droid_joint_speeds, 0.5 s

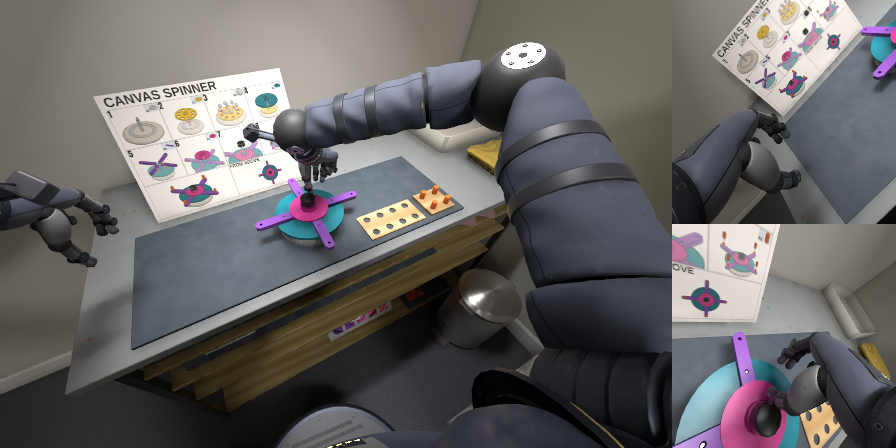R joints 109 23 -117 90 71 -79 105, 626 -137 952, 0 -1 -100, 82 -58 0, 38, tips 19 22 123, 24 75 125, 6 76 126, -10 40 66, -22 39 60. L joints 105 70 -90 124 74 -74 50, 490 261 1034, 0 0 -100, -99 12 0, 49, tips 15 -15 125, 24 -79 125, 7 -79 126, -10 -41 66, -21 -39 59. Torso joints 646. Base. Camera 126 -25 1356, 64 -22 -74, -32 -95 0

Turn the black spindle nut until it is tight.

[0.07, 0.13, -0.02, 0.34, -0.13, 0.21, -0.20, 0.55, -0.007, -0.007, 0.002, 0.000, 0.000, 0.000, 0.000, 0.000, 0.000, 0.000, 0.000, 0.000, 0.000, 0.000, 0.000, -0.01, 0.00, 0.00, -0.01, 0.00, 0.01, -0.01, 0.49, 0.000, 0.000, 0.000, 0.000, 0.000, 0.000, 0.000, 0.000, 0.000, 0.000, 0.000, 0.000, 0.000, 0.000, 0.000, 0.001, 0.001, 0.000, 0.000]
